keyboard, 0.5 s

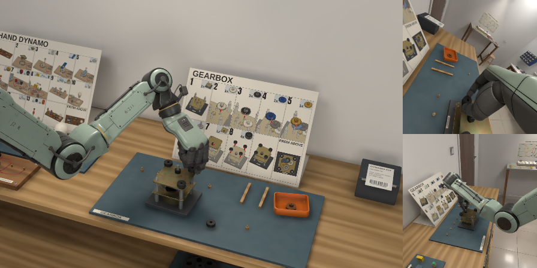R 16 962 1369, 1 100 0, 74 -1 -68, 10, tips 19 36 149, 21 76 150, 8 54 76, -13 52 68. Camera 1944, 2 53 85, 100 -4 0

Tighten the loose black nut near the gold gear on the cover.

> a1 r3 s1 q26 z5 thumb 0 -6 0 index -1 8 0
